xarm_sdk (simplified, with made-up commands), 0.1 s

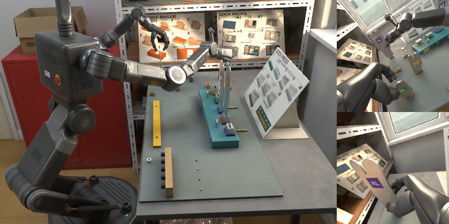R 803 -230 165, 54 62 -57, 74 -68 -3, 29, tips 15 25 124, 24 69 125, 6 69 125, -10 40 66, -21 39 60. L 565 24 212, -8 -12 -99, -74 67 -2, 29, tips 15 -25 124, 24 -69 125, 7 -69 125, -10 -41 66, -22 -39 59. Base. Camera -624 -1341 807, 59 65 -48, 73 -68 -4
right.set_servo_cartesian([802.7, -230.1, 164.6, -176.9, -55.4, 44.8])
right.set_gripper_position(260)
right.move_thumb(14.9, 24.6, 124.0)
right.move_index(24.2, 68.9, 125.1)
right.move_middle(5.9, 68.9, 124.9)
right.move_ring(-9.8, 40.4, 65.8)
right.move_little(-21.2, 39.2, 59.6)
left.set_servo_cartesian([564.8, 24.3, 212.3, -178.9, -8.2, -132.5])
left.set_gripper_position(256)
left.move_thumb(15.2, -25.2, 124.4)
left.move_index(23.5, -69.0, 125.1)
left.move_middle(6.5, -69.2, 125.3)
left.move_ring(-9.6, -40.8, 65.5)
left.move_little(-21.6, -38.5, 59.5)
base.move(0.0, 0.0, 0.0)

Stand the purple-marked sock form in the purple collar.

right.set_servo_cartesian([803.8, -228.8, 164.8, -176.8, -55.4, 44.8])
right.set_gripper_position(246)
right.move_thumb(14.9, 26.6, 123.9)
right.move_index(24.2, 66.9, 125.1)
right.move_middle(5.9, 66.9, 124.8)
right.move_ring(-9.9, 40.5, 65.0)
right.move_little(-21.0, 39.3, 59.7)
left.set_servo_cartesian([564.9, 24.2, 212.2, -178.9, -8.2, -132.5])
left.move_thumb(15.3, -25.2, 124.4)
left.move_index(23.5, -68.5, 125.0)
left.move_little(-21.3, -38.6, 58.9)
